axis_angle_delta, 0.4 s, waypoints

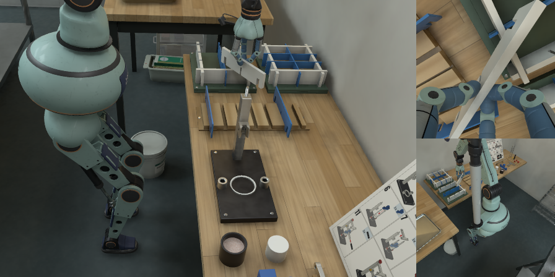R 457 -59 919, 0 -1 -100, 87 48 0, 3, tips 0 -15 146, 6 5 143, -4 5 145. Base. Camera 155 -1203 1556, 14 76 -64, 99 -12 7

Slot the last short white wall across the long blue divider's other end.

position: -1.8 11.3 -0.2; rotation: 0.00 0.01 1.00 27.4; gripper: 2.5; thumb: 0.0 2.6 -1.7; index: -2.5 -1.7 -2.2; middle: 2.7 -1.9 -2.7
base: 0.0 0.0 0.0
